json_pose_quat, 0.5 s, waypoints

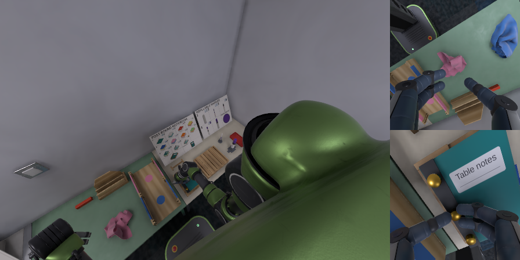R 409 -177 804, -2 -1 -100, -39 -92 2, 8, tips 0 -14 129, 12 11 131, -12 12 131. L 402 342 1085, 0 0 -100, 57 82 0, 32, tips 0 25 145, 12 -24 147, -12 -24 147. Base. Head -39 50. Camera 92 -48 1814, 50 -40 -77, -62 -78 0
{"right": {"position": [0.409, -0.177, 0.804], "rotation": [0.008, 0.980, -0.197, -0.006], "gripper": 0.008, "thumb": [0.000, -0.014, 0.129], "index": [0.012, 0.011, 0.131], "middle": [-0.012, 0.012, 0.131]}, "left": {"position": [0.402, 0.342, 1.085], "rotation": [0.001, 0.300, 0.954, 0.001], "gripper": 0.032, "thumb": [0.000, 0.025, 0.145], "index": [0.012, -0.024, 0.147], "middle": [-0.012, -0.024, 0.147]}, "base": [0.000, 0.000, 0.000], "head": [-0.675, 0.873]}

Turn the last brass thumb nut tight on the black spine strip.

{"right": {"rotation": [-0.001, 0.874, -0.487, -0.001], "gripper": 0.005, "thumb": [0.000, -0.013, 0.129], "index": [0.012, 0.010, 0.131], "middle": [-0.012, 0.011, 0.131]}, "left": {"position": [0.402, 0.341, 1.085]}}
